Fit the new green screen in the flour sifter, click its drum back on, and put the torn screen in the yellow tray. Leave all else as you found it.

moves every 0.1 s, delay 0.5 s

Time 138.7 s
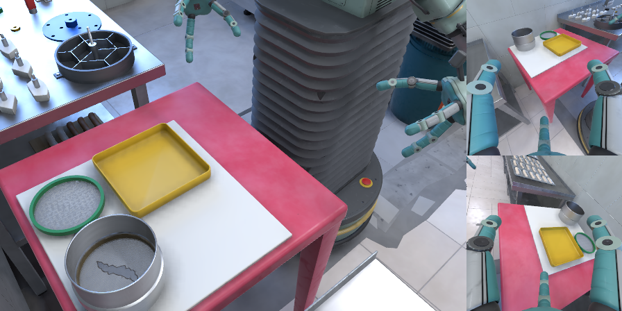C546 R484631472515539409401512489142t500418647i571541647m429541647e454642583 L582636402409541489472463589142t500582647i571459647m429459647e666658452

R500499501 L500499501
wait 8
Rt500501500i499500500m501500500 Lt500499500i499501500m501501500
R501498499498500502500t500505500i496498500m504498500 L498498501502499499500t500491500i492505500m508505500
R500498497495500504500 L494499500505498499500t500488500i490506500m510506500
R500497494492501508500t500504500i496498500m504498500 L489499500509497498500t500489500i490506500m510506500
R499497491489501511500t500503500i497498500m503498500 L485500499512495497500t500492500i490505500m510505500
R498497487485501515500t500503500i497498500m503498500 L480500499516493495500t500494500i490505500m510505500
R498497484482501518500t500503500i497498500m503498500 L475501498520491494500t500495500i490505500m510505500
R497497481478501523500t500503500i497498500m503498500 L470501498524488493500t500495500i491506500m509506500
R497496479476501527500t500503500i497498500m503498500 L466502498527486492500t500493500i490506500m510506500
R496497477473501532500t500503500i497498500m503498500 L462502497530482491500t500492500i490506500m510506500
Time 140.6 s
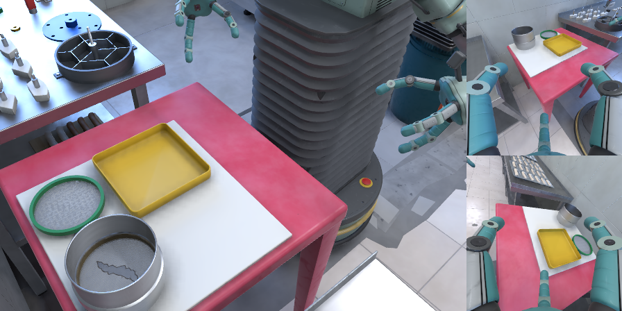C546 R484631470512535407401506489137t500424647i566538647m434538647e456646582 L580636402410543489470457585123t500570647i560466647m440466647e666656448

R496497476472501537500t500503500i497498500m503498500 L459503497532480490500t500491500i490506500m510506500e474475450
R496499476472501541500t500503500i497498500m503498500 L457502497532477490500t500492500i490506500m510506500e468475450
R496499476472502543500t500503500i497498500m503498500 L457503497532475490500t500492500i490506500m510506500
R495500477472501545500t500503500i497498500m503498500 L457502497531473490500t500492500i489506500m511506500
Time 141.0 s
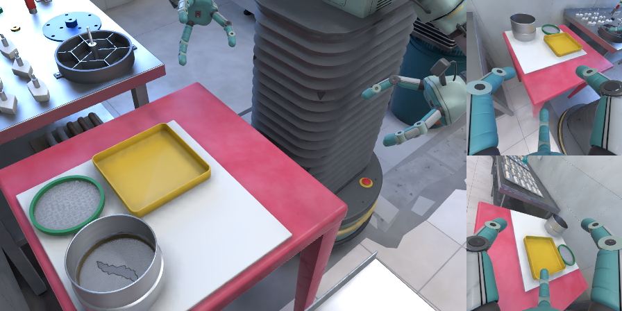C546 R483629464506517402402483491128t500428647i562536647m438536647e465658579 L571637401415551491458442569101t500563647i549472647m451472647e663651437

R495500478473501546500t500503500i497498500m503498500 L458503498531471491500t500489500i489506500m511506500
R495500480474501548500t500503500i497498500m503498500 L458503498530470491500t500488500i489506500m511506500e445491465
R496500481475500548500t500503500i497498500m503498500 L457503498529469491500t500488500i495503500m505503500
R496501482476500549500t500503500i497498500m503498500 L457503499528468491500t500487500i495503500m505503500
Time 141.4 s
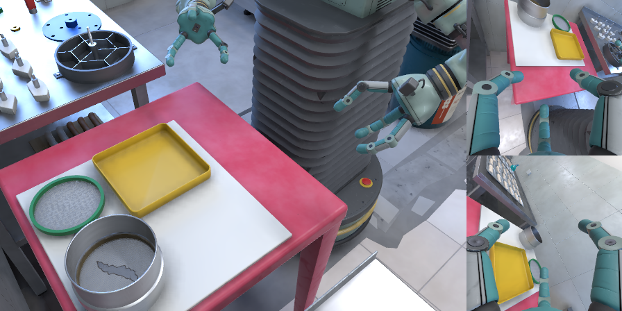C546 R481628456504488401418443504120t500432647i558534647m442534647e472665577 L557639400423564493438429533076t500552647i537479647m463479647e653643421

R496501482477499550500t500503500i497498500m503498500 L457502499527467491500t500487500
R496502483478500551500t500503500i496498500m504498500 L458502500526465492500t500495498i492505497m508505497
R496502485479499551500t500503500 L458502499525464492500t500486494i480512490m520512490e445485484
R497503486481499551500t500503500i496498500m504498500 L458503500524463492500t500495499i495503498m505503498e451478485
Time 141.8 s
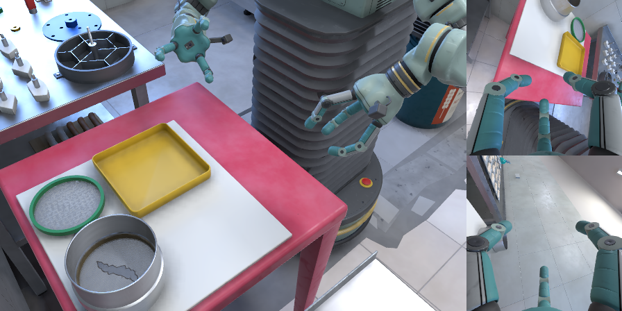C546 R480628448517463408458413527112t500435647i555531647m445531647e468663570 L543641399433574494427433485049t500540647i525486647m475486647e636638408

R496503488482498551500t500503500i496498500m504498500 L459503499523462492500t500488497i490506495m510505495e454475487
R497504488483498551500t500503500 L460503499521461492500t500504503i511493505m489493505e454475490
R496504489484498551500t500503500i496498500m504498500 L460503500520460492500e454474492
R497504490485497551500t500504500i496498500m504498500 L460503500519460493500e454475495
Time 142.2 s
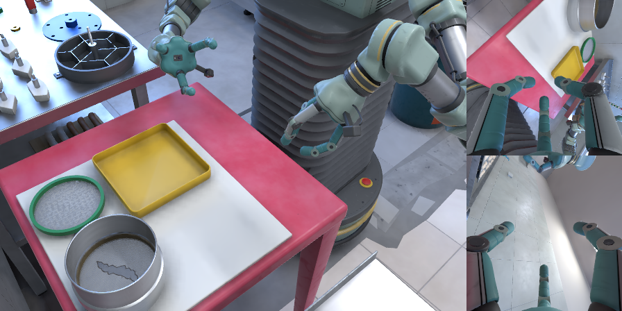C546 R479629441544458421516417553103t500439647i551529647m449529647e462656558 L527643398445583496439456435025t500526645i516491644m484491644e616636402

R498505492487497551500i496498500m504498500 L460503500519459493500e455474497
R498505493488496551500t500504500i496498500m504498500 L461503500518458494500e455475500
R499506494490496550500i496498500m504498500 L461502500517457494500e456473502
R499506495491496550500t500503500i496498500m504498500 L462503500515456494500e455474505
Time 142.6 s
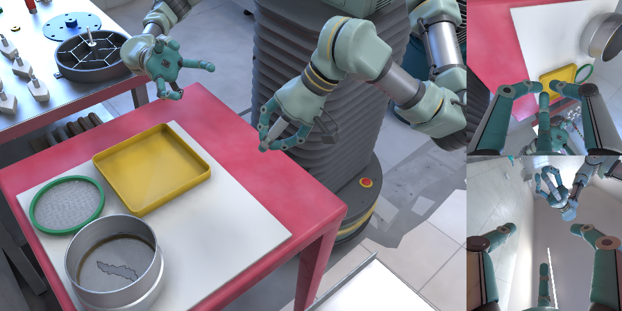C546 R478631437566475429555451568095t500443647i547527647m453527647e456645547 L514644397455589496471481406023t500522646i516491645m484490645e601627398

R500507496493496549500t500504500i496497500m504497500 L462503500514456494500e454475508
R501508497494495549500t500504500i496497499m504497499 L462503500514455494500e452478512
R501508498496495548500t500505500i496497497m504497497 L462502500513455495500e452480515
R502509499498496548500t500505499i495498495m504498495 L463503500512454495500e451480518
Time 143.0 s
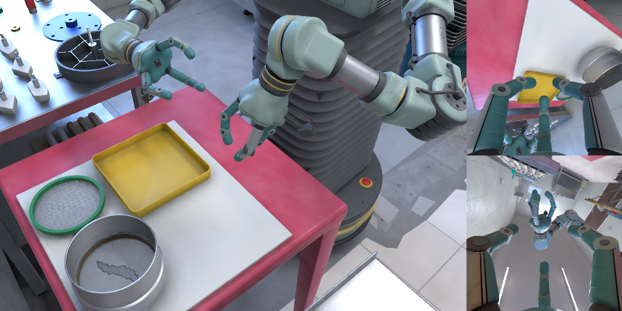C546 R478634434574503433567493574086t500447647i543525647m457525647e451632542 L502646397464593496512501401032t500524646i520488646m480488646e586619397

R502510500499496547500t500505499i495498494m504498494 L463503500511454495500e450484523
R503510500501497544500t500505497i496498494m504498494 L465503501510456495500e452482525
R503510501502497541500t500505495i496498494m504498494 L468502501509458496500e453485527
R503510501502498536500t500505494i496498494m504498494 L472502501507463496500
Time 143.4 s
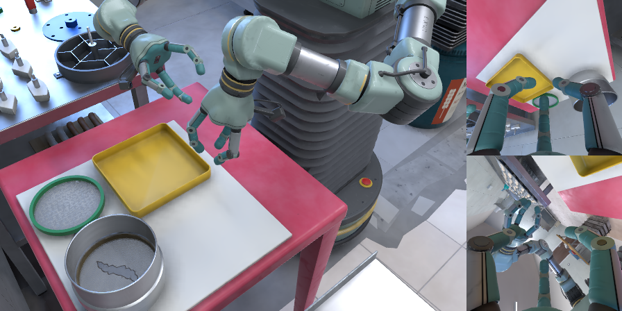C546 R477639432564542435552539576074t500452647i538521646m462521646e447618541 L488648396474597497564515425032t500524646i521488646m479488646e571610400

R503509501502499532500t500505494i496498494m504498494 L475501501506467497500
R502508501503499527500t500506494i496497496m504497496 L479501501504472497500
R503507502503500522500t500504495i496497498m504497498 L483501501503477498500
R502505502502500517500t500503496i496497499m504497499 L488500501502482498500
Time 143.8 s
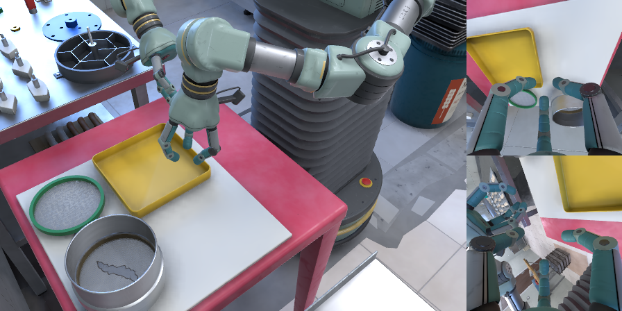C546 R477643432540566437526557578063t500457645i532519639m467519639e445603539 L477649396481598497591516462032t500524646i521488646m479488646e556604408

R502503502502500512500t500503497i495497500m504498500 L492500501502487499500
R501501501501500507500t500503498i495497500m505498500
Rt500504498i496498500m505498500
R502499500t500504499i495497500m505497500
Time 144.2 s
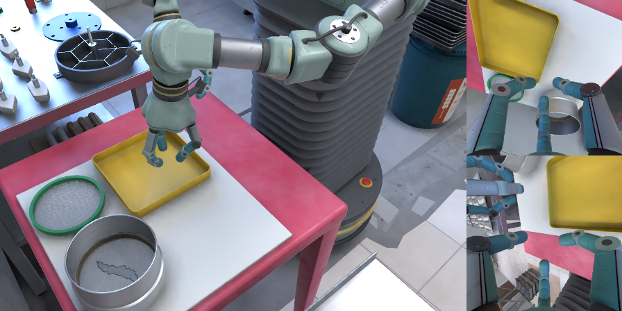C546 R476647432513579440501560580049t500465636i527515633m473515633e446593534 L468650396487599498599513503032t500524646i521488646m479488646e543601417

Ri495497500m505497500
Rt500502500m504497500
Rt500506500i495497500m505497500
Ri495497500m505497500
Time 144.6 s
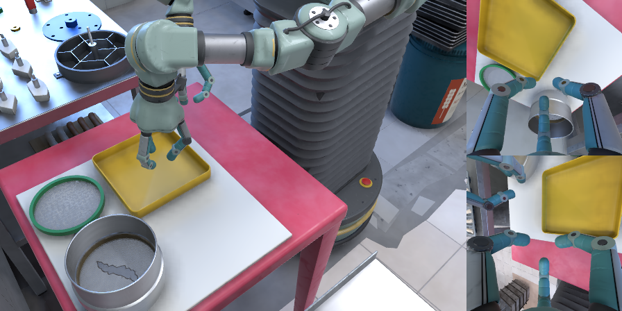C546 R476648433504581441495559581040t500468633i522513633m477513633e448590532 L465651396488599499598512515032t500524646i521488646m479488646e539600421

Rt500506500i495497500m505497500
R502498501t500505500i495497500m505497500 L503498502
Rt500505500i495497500m505497500 L504498503
Rt500505500i495497500m505497500
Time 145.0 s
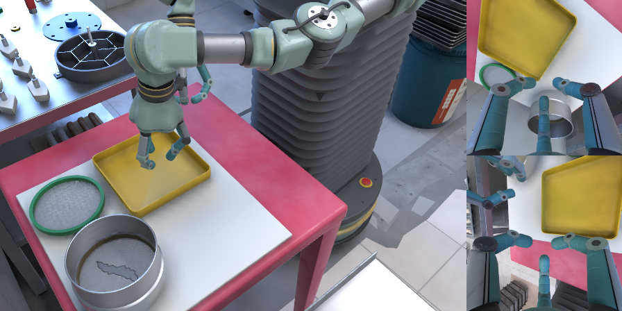C546 R477648433504581441495559581030t500472633i517510633m482510633e448590531 L465651396488599499598512515032t500524646i521488646m479488646e539600421

Rt500505500i495497500m505497500 L504498502
R501498501t500505500i495497500m505497500
Rt500505500i496498500m505497500
Rt500505500i497498499m504498499
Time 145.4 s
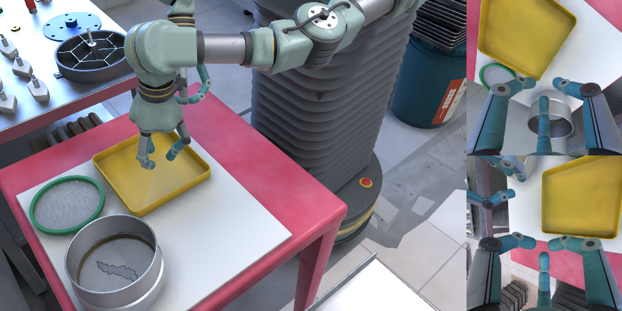C546 R477648433504581441495559581014t500480633i511506633m489506633e448590531 L466650396488599498598512515032t500524646i521488646m479488646e539600421

Rt500505500
R501499501t500505500 B506505501
Rt500505499 B517514503
Rt500506499 B528525505
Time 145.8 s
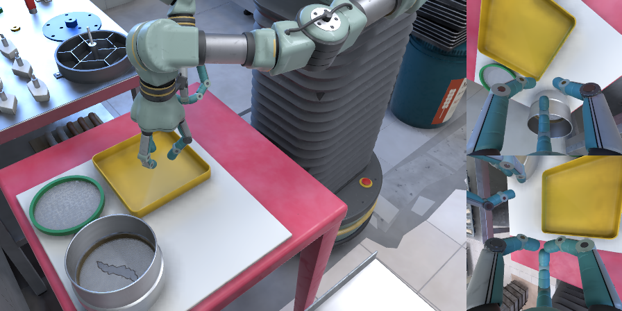C546 R477648433504581441495559581004t500485633i507503634m493504634e448590531 L466650397488599498598512515032t500524646i521488646m479488646e540600420

Rt500502499i495498497m505498497 B537533506
Rt500502498i494497496m506497496 B543538507
Rt500502498 B545539507
B542537507
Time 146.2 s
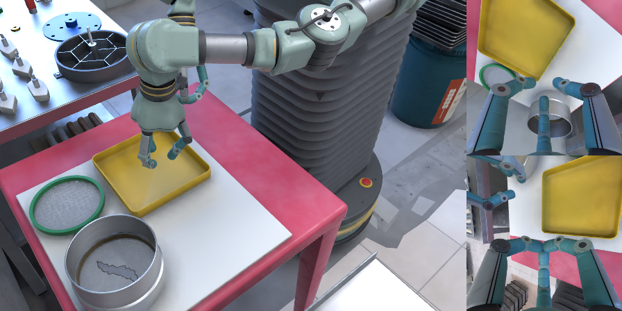C546 R477647432504581441495559580000t500490633i507503634m494503634e447590528 L466649396488599498598512515032t500524646i521488646m479488646e540600416

B535532506
B526523504
B515513502
hold
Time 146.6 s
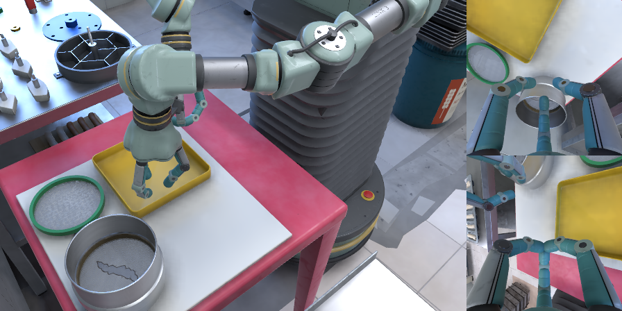C546 R476649408505581442493558581000t500492633i507503634m494503634e445590503 L466651371488599499598512517032t500524646i521488646m479488646e539600394

hold
hold
hold
hold
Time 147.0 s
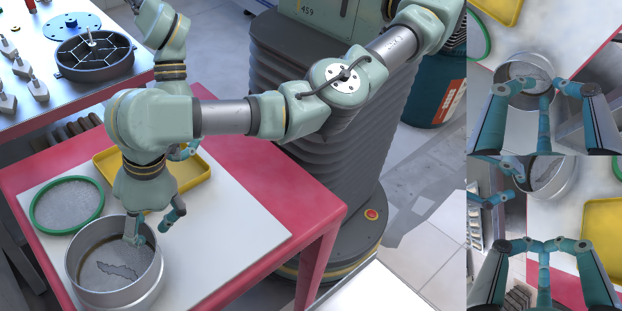C546 R476648387506581442492558581000t500492633i507503634m494503634e443589486 L467651351488599499598512518032t500524646i521488646m479488646e540600377

hold
hold
hold
hold
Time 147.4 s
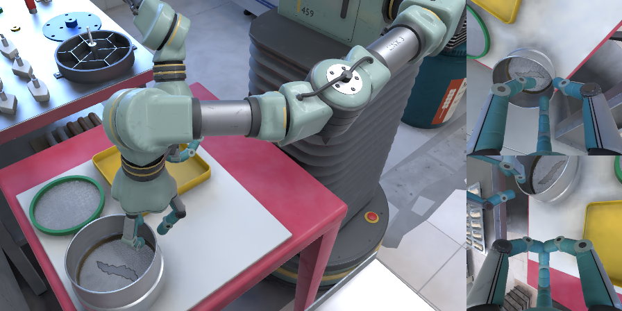C546 R476648389506581441492559580000t500492633i507503634m494503634e443590486 L467650353488599498598512518032t500524646i521488646m479488646e540600378

hold
hold
L502509502
L503518503t500496500i497502500m503502500
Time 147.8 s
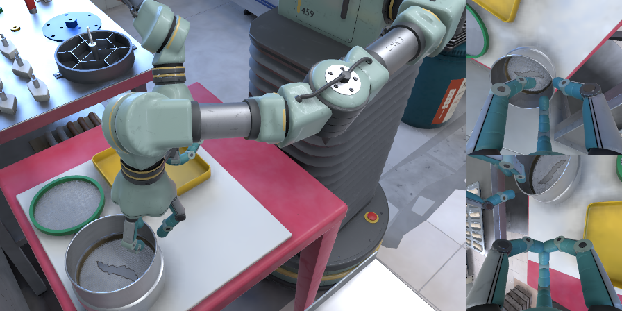C546 R476648388506581442492559581000t500492633i507503634m494503634e443590486 L467650352488599498598512518032t500524646i521488646m479488646e540600378

L504529503500499500500t500495500m504502500
L504533502i496503500m504503500
Rm505497496 L503534502t500495500i496503500m504503500
L503532501t500495500i496502500m504503500
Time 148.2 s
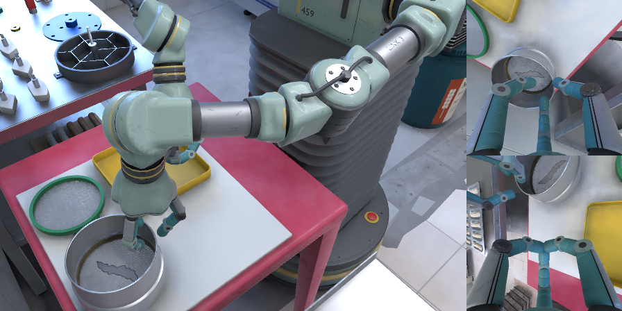C546 R476648388506581442492559581000t500492633i507503634m494503634e443590486 L467651352488599498598512518032t500524646i521488646m479488646e540600378

L503528502i496502500m504502500
L503523502t500495500i496502500m504502500
L503515501t500501500i496502500m504502500
L504507501t500501500i496503500m504502500
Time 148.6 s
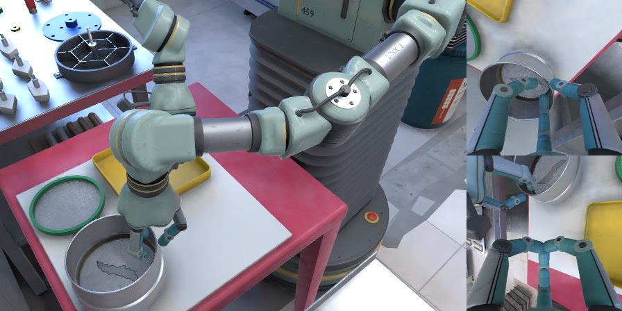C546 R476648388506581442492559581000t500492633i507503634m494503634e443590486 L467661352488599498597512519022t500519646i517490646m483490646e541607377

Li496503500m504503500
Li496503500m504503500
L503498502i495502500m504503500
Li495503500m505503500
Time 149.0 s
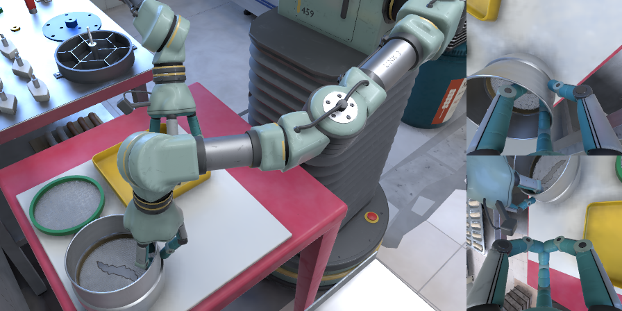C546 R476648388506581442492559581000t500492633i507502634m494503634e443590486 L468670353488599498597512519013t500515647i512493647m488493647e541613378

Li497502500m503502500
Lt500490496i488507492m512507492
Ri495498496 Lt500478488i474515478m526515478
Lt500469479i464521461m537521461
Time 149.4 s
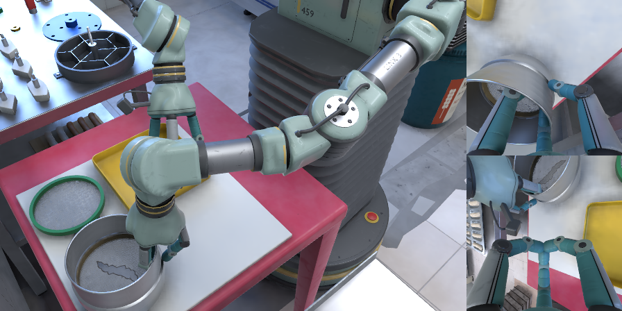C546 R476648388506581442492559581000t500492633i507502634m494503634e443590486 L468671353488599498597512519007t500516647i508495647m492495647e542613377

Lt500469477i462521458m538521458
hold
hold
hold
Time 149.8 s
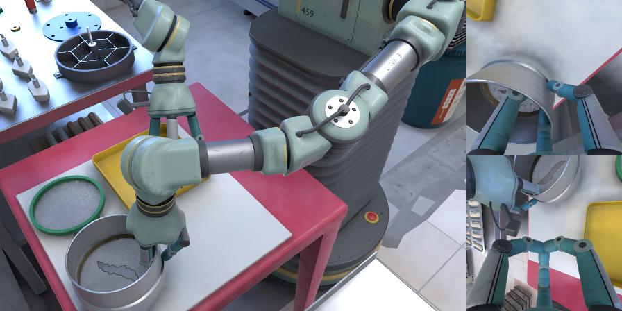C546 R476648388506581442492559581000t500492633i507502634m494503634e443590486 L468671353488599498597512519000t500512645i505497646m495498646e542614377

Rt500502498
L501496501t500471478
L500495501
hold
L501496501
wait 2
L504491502499501501500
R502499500 L508486503499503501500
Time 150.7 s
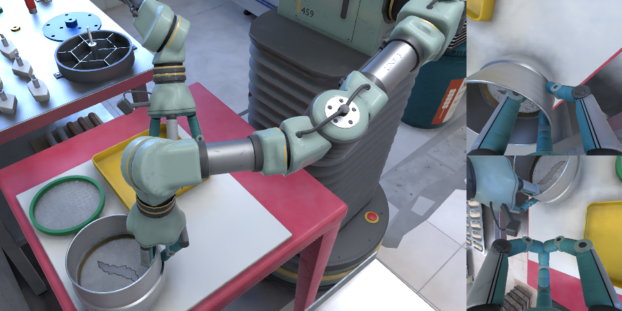C546 R476648388506581442492559581000t500491633i507502634m494503634e443590486 L468671353489599498598512519000t500510644i505498645m495499645e542613377

R502499499501500500500 L517485506500508501500
R503500497 L526488510500514501500
R503500496502500501500 L536492514500518501500
R503500495503500501500 L541495516500521501500
R503501493504500501500 L543495517500522501500
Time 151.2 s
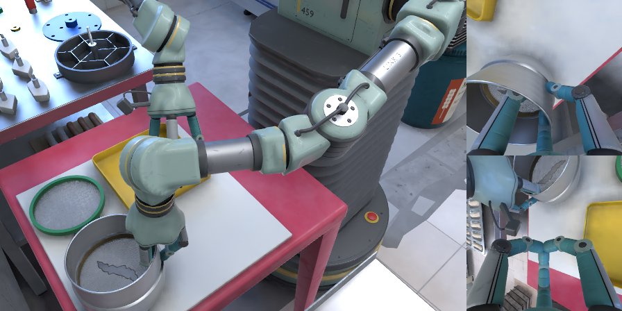C546 R476648388506581442492559581000t500491633i507502634m494503634e443590486 L468670353489599498598512518000t500510644i505498645m495499645e543613376

R503501491504500500500 L542497517501523501500
R504503487506500501500 L541498518501523501500
R505504484507500501500 L539498517501523500500
R506505480509500501500 L535499516500520501500
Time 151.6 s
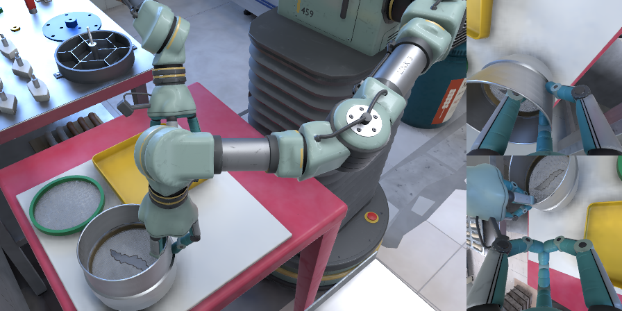C546 R477649387506582443492557581000t500491633i507502634m494503634e445589484 L477667356488599499599512503000t500510644i505498645m495499645e555614368

R506506479509500501500 L529501513500516501500
R506505481509500501500 L518505509501510501500
R505504484507500501500 L509508505
R503502491504500501500 L503506502
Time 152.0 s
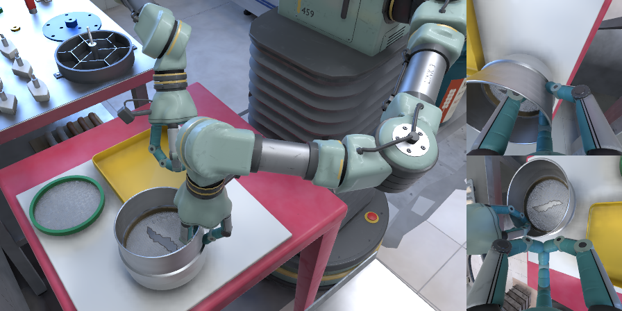C546 R477650384505585448492553585000t500491633i507502634m494503634e448588477 L490667361489599503597512477000t500510644i505498645m495499645e569616361

L501502502500501501500
R501499501
L500497502
hold
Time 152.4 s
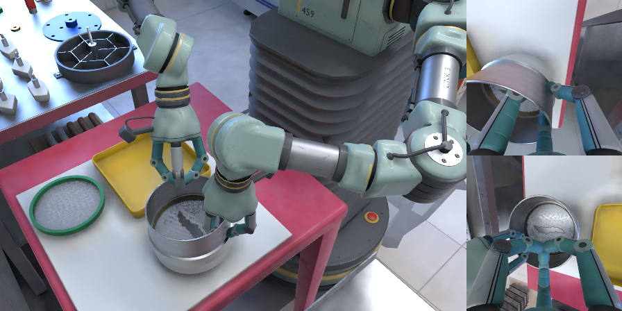C546 R479652377505590457491543590000t500491633i507502634m494503634e455587467 L499669365489599505591512461000t500510644i505498645m495499645e576617359

hold
L500498501501500501500
hold
R500498502
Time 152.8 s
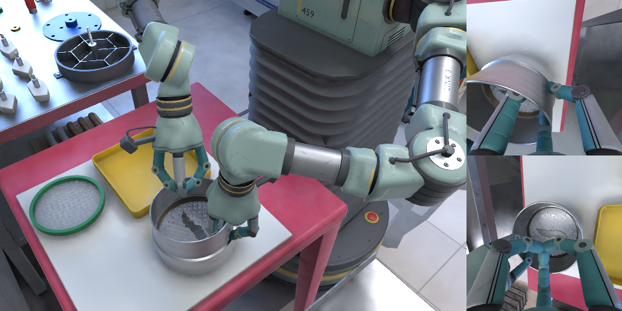C546 R480653375504591459491541591000t500491633i507502634m494503634e456587465 L500670365489599505591512459000t500510644i505498645m495499645e576618359

hold
hold
R501507499
R503517495
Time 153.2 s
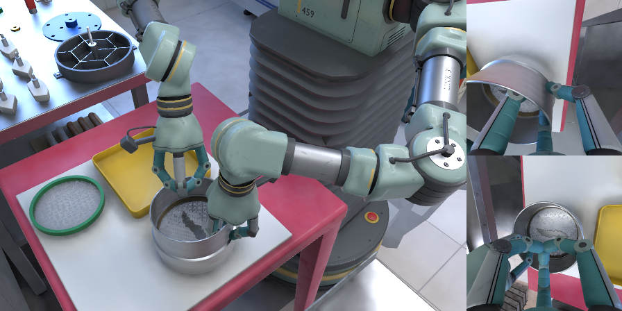C546 R480653375504591459491541591000t500491633i507502634m494503634e456587465 L500670365489599505591512459000t500510644i505498645m495499645e576618359

R506528489
R508534484
R507538484m504498496
R505540487
R502537493
